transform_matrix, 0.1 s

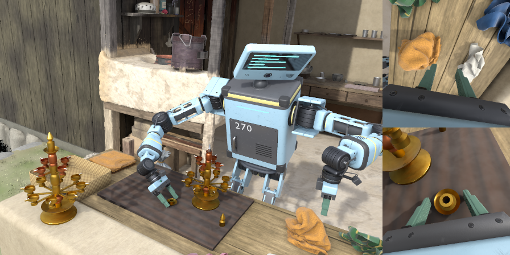R 481 -232 32, -7 73 -68, 100 10 0, 72. L 435 437 237, -1 0 -100, 99 14 -1, 43. Base. Camera 1558 531 900, -80 -50 -34, -54 84 5
right matrix: -0.063 0.995 -0.074 0.481 0.680 0.097 0.727 -0.232 0.731 -0.004 -0.683 0.032; gripper: 0.072
left matrix: -0.138 0.990 -0.007 0.435 0.990 0.139 0.002 0.437 0.003 -0.006 -1.000 0.237; gripper: 0.043
base: 0.000 0.000 0.000

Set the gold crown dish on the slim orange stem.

right matrix: -0.063 0.995 -0.073 0.481 0.680 0.097 0.727 -0.232 0.731 -0.004 -0.683 0.032; gripper: 0.032
left matrix: -0.139 0.990 -0.007 0.434 0.990 0.139 0.002 0.438 0.003 -0.006 -1.000 0.237
